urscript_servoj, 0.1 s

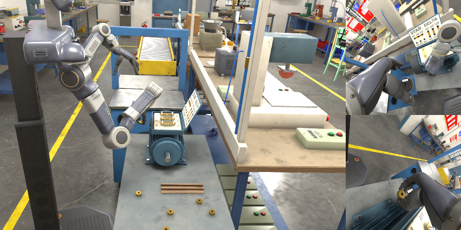R joints 25 33 -54 93 62 -93 -72, 405 -15 942, 15 5 -99, -38 93 -1, 18, tips 15 29 125, 24 63 126, 6 62 125, -10 43 56, -22 42 51. L joints -89 81 51 130 -85 -96 -35, 351 88 1182, 0 0 -100, -100 0 0, 96, tips 15 12 123, 21 -106 124, 4 -106 125, -13 -107 122, -28 -104 102. Torso joints 660. Base. Camera 10 -1350 1631, 36 83 -42, 93 -37 5
servoj([0.4372, 0.5826, -0.9475, 1.6307, 1.0828, -1.6228, -1.2615]) # right
rq_move(206) # right
set_thumb([0.015, 0.029, 0.125]) # right
set_index([0.024, 0.063, 0.126]) # right
set_middle([0.006, 0.062, 0.125]) # right
set_ring([-0.010, 0.043, 0.056]) # right
set_little([-0.022, 0.042, 0.051]) # right
servoj([-1.5462, 1.4192, 0.8889, 2.2675, -1.4858, -1.6800, -0.6182]) # left
rq_move(0) # left
set_thumb([0.015, 0.012, 0.123]) # left
set_index([0.021, -0.106, 0.124]) # left
set_middle([0.004, -0.106, 0.125]) # left
set_ring([-0.013, -0.107, 0.122]) # left
set_little([-0.028, -0.104, 0.102]) # left
set_torso([0.660])
set_base([0.000, 0.000, 0.0000])

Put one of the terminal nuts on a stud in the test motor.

servoj([0.4230, 0.7627, -0.9005, 1.5610, 1.2922, -1.7823, -1.3847]) # right
rq_move(244) # right
set_thumb([0.017, 0.044, 0.121]) # right
set_index([0.022, 0.054, 0.123]) # right
set_middle([0.006, 0.058, 0.123]) # right
set_ring([-0.010, 0.044, 0.056]) # right
set_little([-0.021, 0.042, 0.051]) # right
servoj([-1.5466, 1.4195, 0.8876, 2.2673, -1.4873, -1.6806, -0.6181]) # left
set_base([0.000, 0.000, 0.0004])
